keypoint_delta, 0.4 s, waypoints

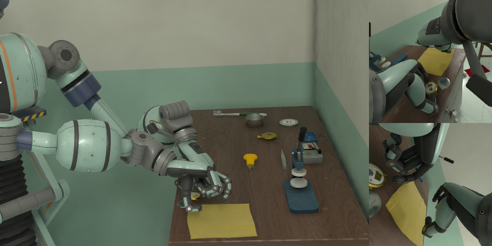R 27 636 1134, 34 75 -57, 94 -33 12, 29, tips 16 17 107, 16 78 108, 6 43 74, -10 40 66. L -18 672 1265, -16 97 -17, -76 -1 66, 30, tips 15 -16 107, 16 -78 107, 6 -43 74, -10 -40 66. Camera 680, -2 35 94, 100 6 0

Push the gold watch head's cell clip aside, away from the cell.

R500500500496502500504499501t500500500i500500500m500500500r500500500 L499513500497500503503500496t500500501i499500500m500500500r500499500
